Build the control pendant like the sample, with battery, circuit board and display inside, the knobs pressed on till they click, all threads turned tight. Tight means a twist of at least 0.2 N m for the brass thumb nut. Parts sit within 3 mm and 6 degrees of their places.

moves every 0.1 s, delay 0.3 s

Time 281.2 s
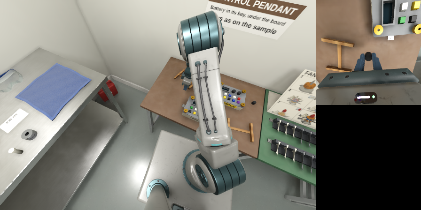C562 R555677375500600502455501411021e534549324

R533500463
R528501469
R521503476
R515505483
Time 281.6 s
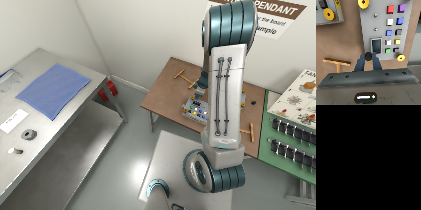C562 R571677357500600501456501410021e547543320

R509507490
R505507495
R503505498
R501502499
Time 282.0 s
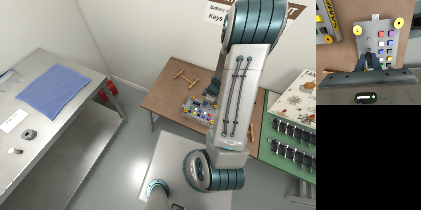C562 R579679348500600501456501410021e554542319

hold
hold
hold
R500502499
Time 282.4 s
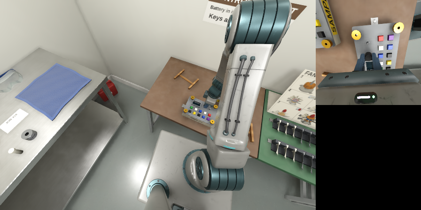C562 R580681347500600501456501410021e555542319

R500504498
R500505498
R500506499
R500506499
R500507499
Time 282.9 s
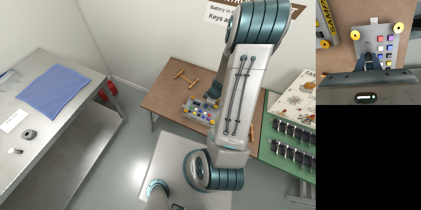C562 R580682347500600501456501410021e556543320

R500506499
hold
hold
R500500500
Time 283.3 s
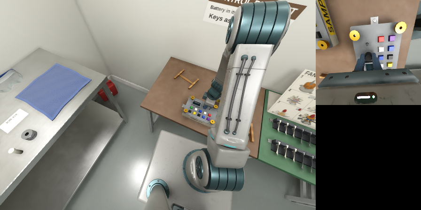C562 R580684347500600501456501410021e558545321

hold
hold
hold
hold
hold
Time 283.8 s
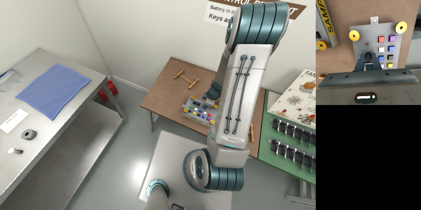C562 R580685347500600501456501410021e557545322

R501504499
R501508499
R501510499
R500511499499500500500
R500512499
R500509499
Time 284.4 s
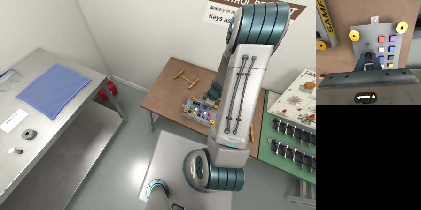C562 R580685348500600502456501410021e559545322

R500502499
R500496499
R500495499
R500495499
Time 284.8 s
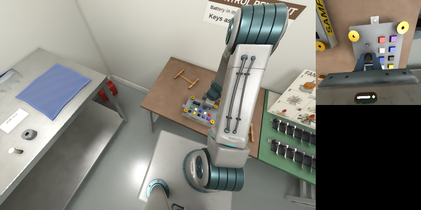C562 R580686347500600501456501410021e558546322

hold
hold
R500500499
hold
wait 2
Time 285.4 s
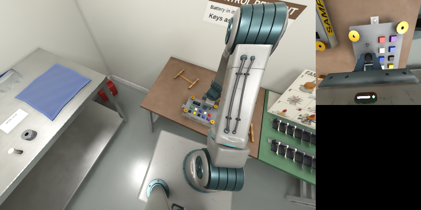C562 R580686347500600501456501410021e558546322

R500500500500500500500
hold
hold
hold
R500499500500500500510
R500499500500500500507
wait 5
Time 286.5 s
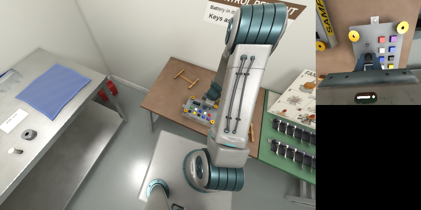C562 R580686347500600501455501410021e558546322

hold
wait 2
R501486499
R506472500500501500500
R520469502500503500500
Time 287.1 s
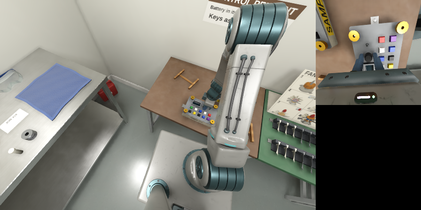C562 R580686347500600501455501410028e558546322

R536477505500505500500
R549489508499506500500
R553498508500506500500
R555502508500506500500
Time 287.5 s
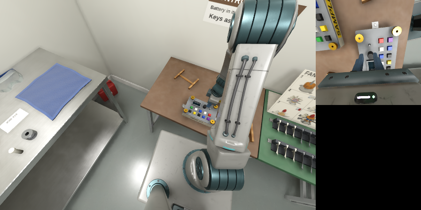C562 R588675348500600501452501412028e557540317

R555503508500506500500
R555503508500506500500
R554503508500506500500
R554502508500507500500
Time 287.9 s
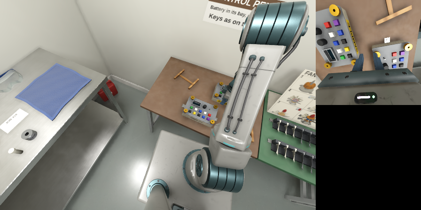C562 R611675352500600501445500417028e568546321

R554502508500507499500
R555502508501506499500
R554503508501506500500
R555503508500506500500
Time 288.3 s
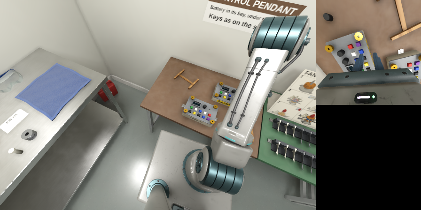C562 R633676355500600500437500423028e580555325

R554503508500506500500
R553506508500506499500
R549511507501506499500
R534519505501505500500
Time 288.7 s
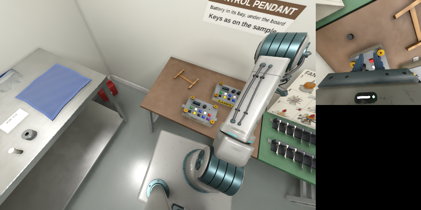C562 R656677358500600500430500428028e593566326

R517525503
R505524502500501499500
R501519501
R500510500
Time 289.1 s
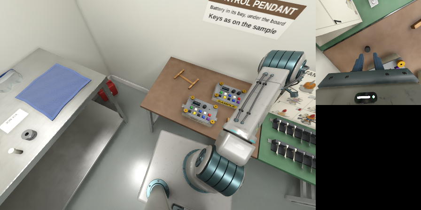C562 R671684361499600501426500433028e604580327

hold
R500500500
hold
R499501500500500500510
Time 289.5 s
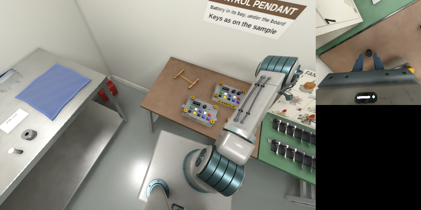C562 R672689361500600501425501433028e605584327

R499507499
R499513499
R499514499
R499511500
hold
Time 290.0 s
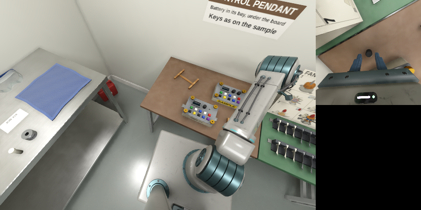C562 R671691361500600501425501433038e605585328

R500502500
hold
hold
R500500500500500500462
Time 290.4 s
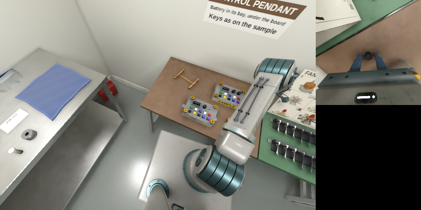C562 R671695361500600501425501433038e606587328

hold
hold
hold
hold
hold
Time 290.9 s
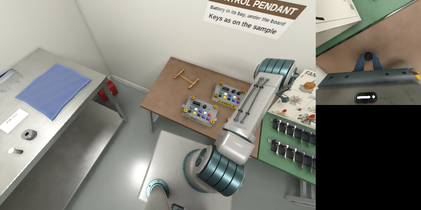C562 R671695360500600501425501433021e606587328

R500487500
R499474500500499500500
R492462498500497500500
R483460496500495501500
R468469493500494501500
R454484491500494500500
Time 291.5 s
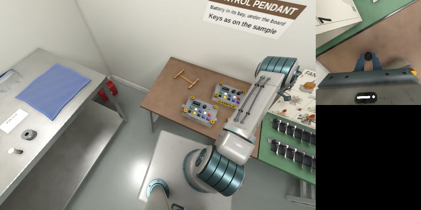C562 R671688360501600501426501433021e603580327

R447495490499493500500
R445499489499493500500
R446500489500494500500
R446500489500494500500
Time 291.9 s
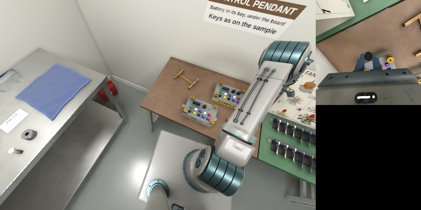C562 R656677357501600501432501427021e592564325

R446500489500494501500
R446500489499493501500
R446500489499493500500
R446500489500494500500
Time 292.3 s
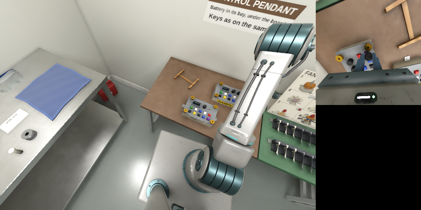C562 R633677353501600501439501420021e580553323

R446500489500494501500
R449499489500494501500
R456500491500495500500
R464501493500496500500
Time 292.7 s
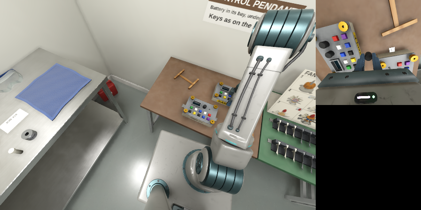C562 R610678348500600501447501415021e569545319

R473503495500497500500
R481505496500497500500
R488507497
R493507498499499501500
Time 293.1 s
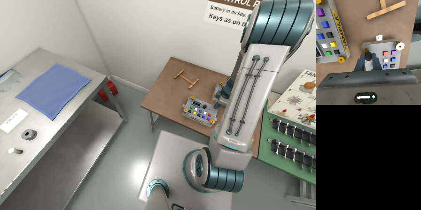C562 R593678345500600501453501411021e562541317

R497505499
hold
hold
hold
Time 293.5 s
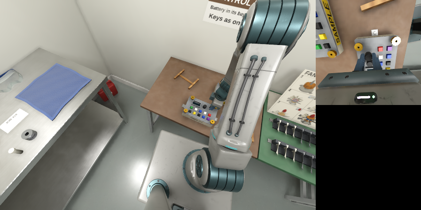C562 R588680343500600500456500410021e562542318

R501501500
R501502499
R501504499
R500505499
R500506500
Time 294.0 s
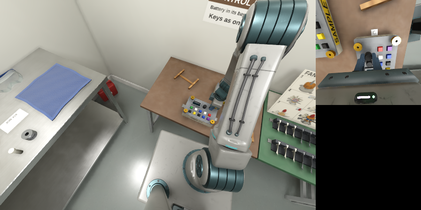C562 R588681343500600500456500410021e562542318

R500506500
R501506500
R500505499
R500503499
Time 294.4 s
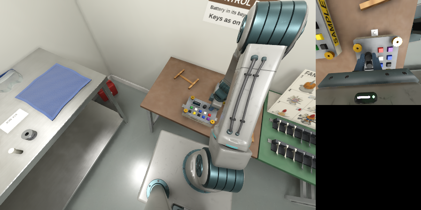C562 R588683343500600501456500410021e564544320

hold
hold
R500504500
R500507500
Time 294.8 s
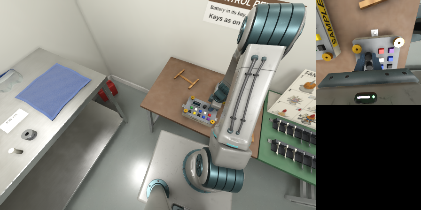C562 R588685343500600501456500410021e564545320

R500510500
R500512499500500500500
R501511499
R501509499
R501503499
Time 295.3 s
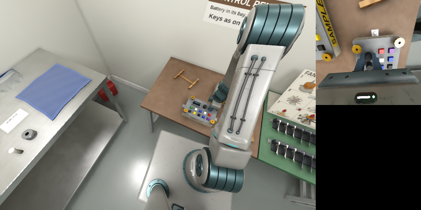C562 R588685344500600501456501410021e565545321

R501497499
R501495499
hold
hold
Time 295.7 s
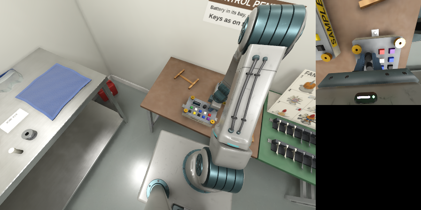C562 R588686343500600501456501410021e565545320

R500500499
hold
hold
hold
R500500500500500500500
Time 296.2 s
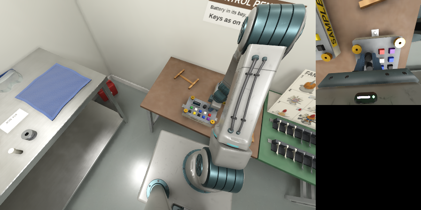C562 R588686343500600501456501410021e565545321

hold
hold
hold
R500499500500500500510
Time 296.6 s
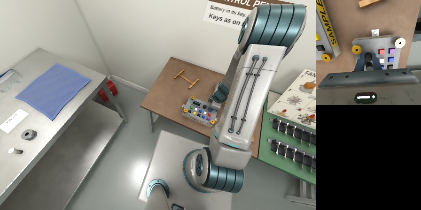C562 R588686343499600501456501410021e565545321

R500499500500500500507
hold
hold
hold
hold
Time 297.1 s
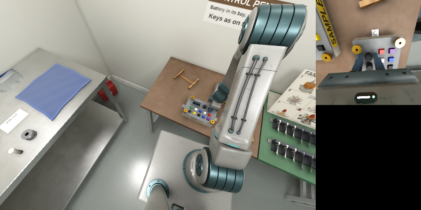C562 R588685343500600501456501410028e565545321

R500488499500500500540
R501475499500500499540
R501463500500500499540
R500457500500500500524
R500453500
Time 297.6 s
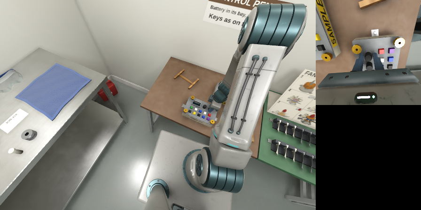C562 R588682343500600501456501410051e562542317

R500453499
R500458500
R500465500
R501470501
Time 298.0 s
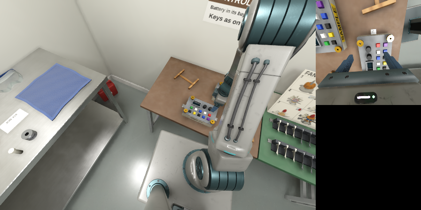C562 R588664343500600501456501410090e554531305

R501475500
R500486500
R500495500
hold
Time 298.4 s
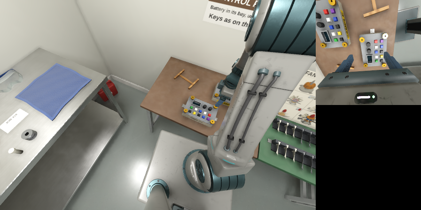C562 R588649343500600501456501410090e551526295

hold
hold
hold
hold
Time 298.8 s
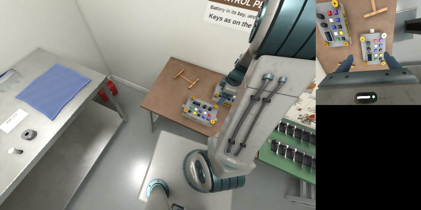C562 R588647343500600501456501410090e551525294

hold
hold
hold
hold
